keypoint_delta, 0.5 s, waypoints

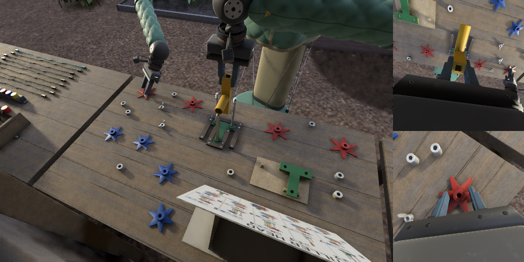R -299 672 805, -50 83 -25, -44 0 90, 47. L 68 383 478, 0 100 0, -92 0 40, 26. Camera 698, -5 79 61, 100 6 0

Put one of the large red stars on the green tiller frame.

R501499501 L480504511522500487475500507
